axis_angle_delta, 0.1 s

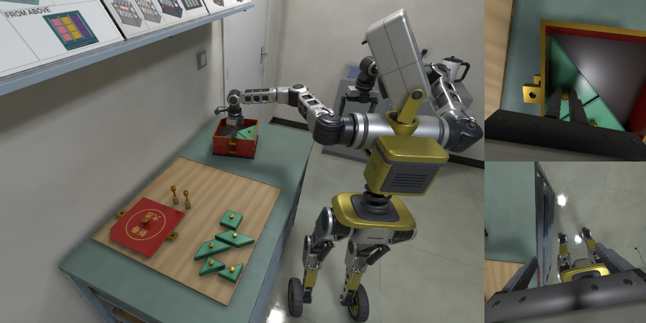R 274 52 1153, 0 0 -100, 0 -100 0, 110. L 377 576 957, 0 0 -100, 98 -22 0, 15. Base. Camera -727 479 1664, 78 4 -62, 6 -100 2

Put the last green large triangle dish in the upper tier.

right position: 0.0 0.0 0.0
left position: 0.0 0.0 0.0; rotation: -0.92 0.38 0.07 0.1; gripper: 2.5
base: 0.0 0.0 0.0
